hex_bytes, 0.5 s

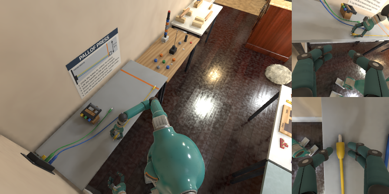R -201 1383 557, -30 90 -31, -84 -10 53, 35, tips 0 -27 145, 12 25 147, -12 26 147. L -156 1242 216, -39 52 76, 75 -30 59, 40, tips 0 29 145, 12 -28 146, -12 -28 146. Base. Camera 1405, 4 81 58, 100 -4 0

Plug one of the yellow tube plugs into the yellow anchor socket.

7F37FD824800800800CDF80086C80D8007897FF8007917FE800800800800800800AF4800800800800800800800800800800800800
